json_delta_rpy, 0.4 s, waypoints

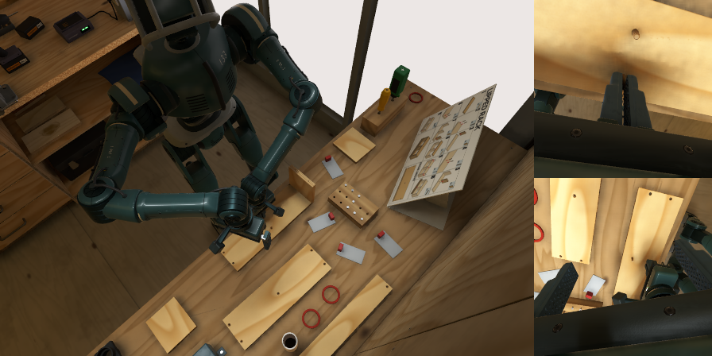R 507 -223 257, 1 0 -100, -91 -41 -1, 110. L 408 -106 40, 1 1 -100, 1 -100 -1, 4. Base. Camera 823 -349 1147, -40 28 -87, 68 72 -8

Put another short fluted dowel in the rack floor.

{"right": {"position": {"x": 0.4, "y": -0.2, "z": 0.1}}, "left": {"position": {"x": 0.3, "y": 1.1, "z": -10.6}, "rotation": {"roll": 0.2, "pitch": 0.0, "yaw": 0.0}, "grip": 0.00}, "base": {"forward": 0.1, "left": 0.0, "turn_left": 0.0}}
